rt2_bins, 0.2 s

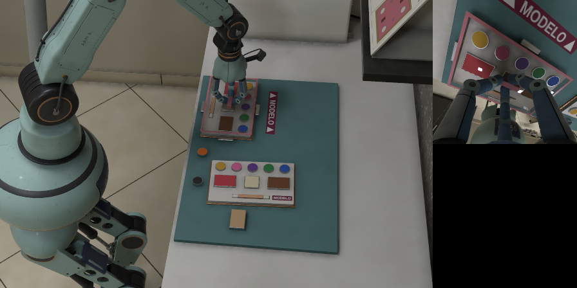R 402 151 48, 0 -2 -100, -16 -99 2, 10, tips 0 -12 146, 12 7 147, -12 7 146. Base. Camera 343 -1212 1408, 1 66 -75, 100 -4 -3

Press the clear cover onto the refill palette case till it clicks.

0 128 128 124 128 128 128 255 128 128 128 128 128 128 128 128 128 128 128 128
